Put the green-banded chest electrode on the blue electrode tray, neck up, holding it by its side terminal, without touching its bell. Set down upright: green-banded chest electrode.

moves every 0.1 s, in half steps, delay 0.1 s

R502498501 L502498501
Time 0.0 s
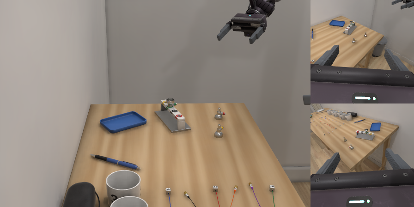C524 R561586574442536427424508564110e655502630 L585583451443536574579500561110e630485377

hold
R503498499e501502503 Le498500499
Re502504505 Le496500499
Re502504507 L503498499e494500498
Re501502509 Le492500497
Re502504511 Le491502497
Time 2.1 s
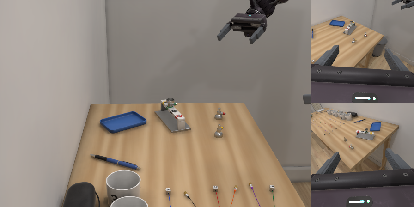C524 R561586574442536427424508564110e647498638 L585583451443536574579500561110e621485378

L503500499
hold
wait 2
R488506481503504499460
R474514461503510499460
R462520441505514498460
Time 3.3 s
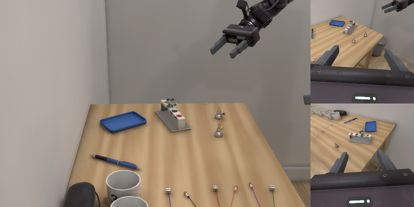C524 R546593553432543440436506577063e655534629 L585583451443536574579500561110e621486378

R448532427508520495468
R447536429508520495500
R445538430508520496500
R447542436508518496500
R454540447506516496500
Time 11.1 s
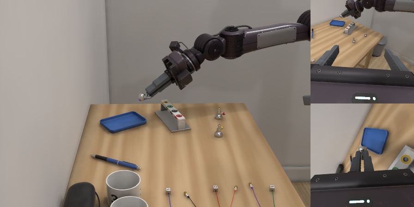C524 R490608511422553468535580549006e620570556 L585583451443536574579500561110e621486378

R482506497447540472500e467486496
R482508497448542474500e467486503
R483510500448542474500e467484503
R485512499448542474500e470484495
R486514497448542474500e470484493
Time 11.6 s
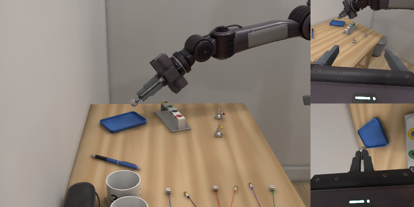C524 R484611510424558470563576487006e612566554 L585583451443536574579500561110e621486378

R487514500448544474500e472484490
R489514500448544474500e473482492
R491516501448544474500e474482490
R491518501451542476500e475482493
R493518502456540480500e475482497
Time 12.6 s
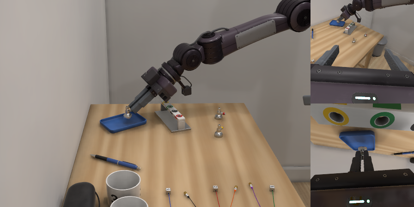C524 R479620509428564473543511410007e601559551 L585583451443536574579500561110e621486378

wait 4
R504498501
hold
R504496501
R504496501
hold
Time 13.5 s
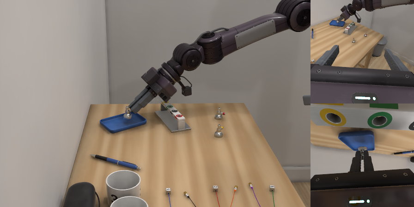C524 R479620509428564473543510410007e601559551 L585583451443536574579500561110e621486378

hold
R503506503
R503514503499502502500
R502514501
R502510501
R503508503
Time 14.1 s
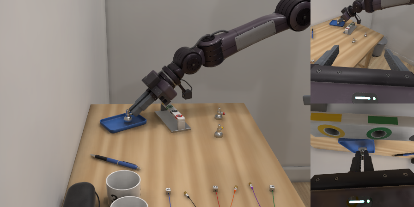C524 R479623509428564473542510410007e600558551 L585583451443536574579500561110e621486378

R505508504
hold
hold
R504500501500500500517
hold
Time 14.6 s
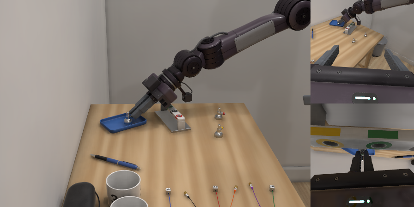C524 R479625509428563473542510410007e600558550 L585583451443536574579500561110e621486378

hold
hold
R503494503
R514480507
R527462512
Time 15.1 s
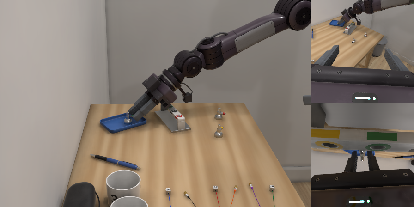C524 R479625509428564473542510410024e600558550 L585583451443536574579500561110e621486378

R545440517
R556426521
R554428520
R543442516
R524468511
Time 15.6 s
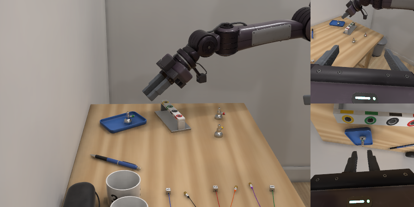C524 R491609513428564473542510410024e617569556 L586583451443536574579500561110e621486378

R507490505
hold
hold
hold
hold
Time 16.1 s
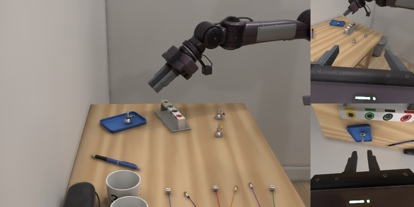C524 R493606515428564473542510410024e620570557 L585583451443536574579500561110e621486378

hold
hold
hold
hold
hold
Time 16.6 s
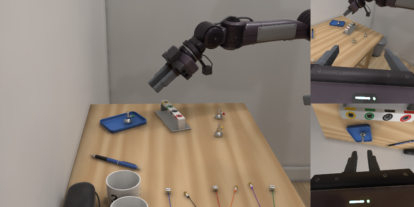C524 R493606515428564473542510410024e620570557 L585583451443536574579500561110e621486378

hold
hold
hold
hold
hold
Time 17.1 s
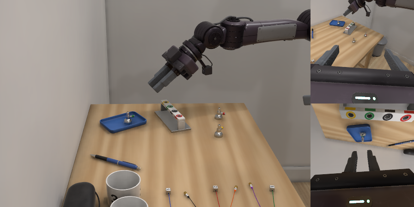C524 R493605515428564473542510410024e620570557 L585583451443536574579500561110e621486378

done
